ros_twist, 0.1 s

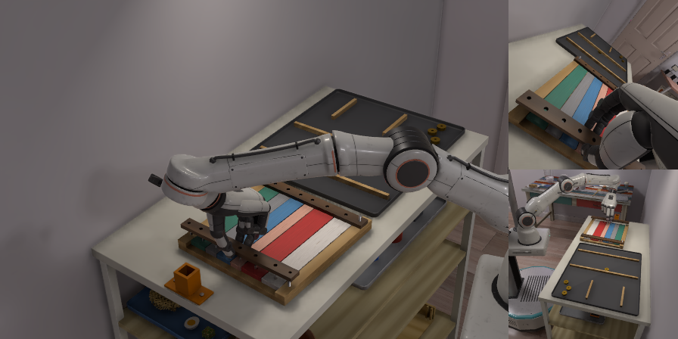R 679 167 71, -2 -2 -100, -31 -95 2, 25, tips 20 44 176, 33 90 177, 9 91 178, -14 61 79, -31 59 73. Base. Camera 121 1349 1132, 33 -77 -55, -93 -37 -4

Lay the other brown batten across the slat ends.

twist: {linear: {x: 0.000, y: 0.002, z: -0.030}, angular: {x: 0.00, y: 0.00, z: 0.00}}
gripper: {position: 0.011}
thumb: {thumb_x: 0.000, thumb_y: 0.000, thumb_z: 0.000}
index: {index_x: 0.000, index_y: 0.000, index_z: 0.000}
middle: {middle_x: 0.000, middle_y: 0.000, middle_z: 0.000}
ring: {ring_x: 0.000, ring_y: 0.000, ring_z: 0.000}
little: {little_x: 0.000, little_y: 0.000, little_z: 0.000}
cmd_vel: {linear: {x: 0.000, y: 0.000}, angular: {z: 0.00}}
